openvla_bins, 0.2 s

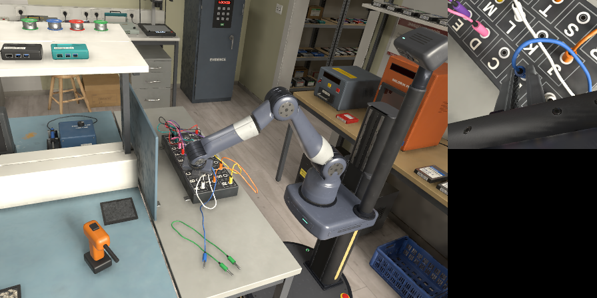R -103 99 1416, -3 39 92, 99 16 -3, 12. Base. Camera 924, 12 -85 -52

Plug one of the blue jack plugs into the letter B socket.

127 135 132 128 128 128 1 128 128 128
